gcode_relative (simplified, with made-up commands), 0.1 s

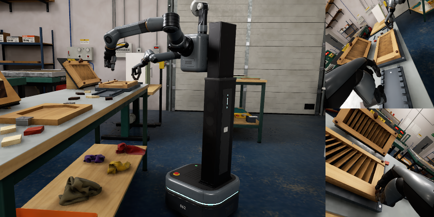R 637 86 921, 0 5 -100, 87 49 3, 4, tips 13 36 123, 24 58 125, 6 55 124, -14 43 57. L 321 548 995, 0 0 -100, -91 42 0, 12, tips 18 -27 107, 26 -66 109, 6 -44 75, -13 -40 67. Base. Camera -1088 1546 1051, 69 -71 -17, -72 -70 2

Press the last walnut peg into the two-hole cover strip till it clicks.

T1 G91 G1 X0.0 Y-0.9 Z-3.0 A0.0 B0.0 C0.0 S0.0
